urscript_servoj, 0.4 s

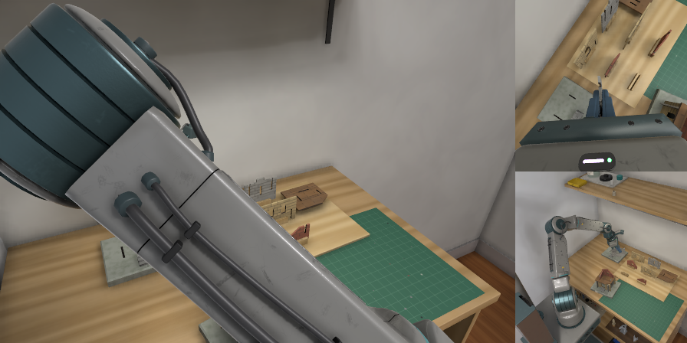R joints -53 45 -55 99 21 40 49, 621 65 152, 26 -33 -91, -79 -62 0, 4. Torso joints 530. Base. Camera 23 202 592, 77 -38 -51, -43 -90 1
servoj([-0.9240, 0.7903, -0.9559, 1.7338, 0.3642, 0.6965, 0.8495])
rq_move(246)
set_torso([0.530])
set_base([0.000, 0.000, 0.0000])

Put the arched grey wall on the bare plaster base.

servoj([-0.8635, 0.7692, -0.8089, 1.6689, 0.3389, 0.6090, 0.6367])
rq_move(255)
